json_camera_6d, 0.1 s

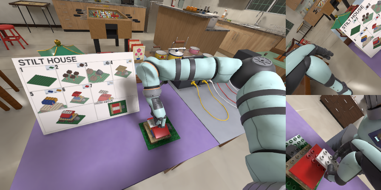R 51 107 419, -11 72 69, 36 68 -65, 6, tips 14 27 90, 15 53 91, 5 38 53. L -412 11 56, -10 71 69, 34 68 -65, 81, tips 13 10 103, 18 -89 104, 3 -90 105. Base. Head -21 29. Camera 1242, 10 -71 -69
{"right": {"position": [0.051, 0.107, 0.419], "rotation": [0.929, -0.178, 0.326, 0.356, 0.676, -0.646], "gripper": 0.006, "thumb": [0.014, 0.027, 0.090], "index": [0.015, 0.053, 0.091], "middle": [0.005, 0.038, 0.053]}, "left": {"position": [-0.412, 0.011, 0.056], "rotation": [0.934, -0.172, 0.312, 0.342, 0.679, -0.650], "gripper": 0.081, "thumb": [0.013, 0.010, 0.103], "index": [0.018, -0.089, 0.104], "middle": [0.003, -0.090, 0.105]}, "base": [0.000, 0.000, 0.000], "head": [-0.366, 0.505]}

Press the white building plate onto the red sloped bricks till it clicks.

{"right": {"position": [0.066, 0.111, 0.428], "rotation": [0.934, -0.176, 0.311, 0.345, 0.676, -0.651], "gripper": 0.000, "thumb": [0.015, 0.031, 0.089], "index": [0.016, 0.050, 0.090], "middle": [0.005, 0.038, 0.053]}, "left": {"position": [-0.412, 0.011, 0.057], "rotation": [0.934, -0.173, 0.312, 0.343, 0.678, -0.650], "gripper": 0.081, "thumb": [0.013, 0.010, 0.103], "index": [0.018, -0.089, 0.104], "middle": [0.003, -0.090, 0.105]}, "base": [0.000, 0.000, 0.000], "head": [-0.364, 0.505]}
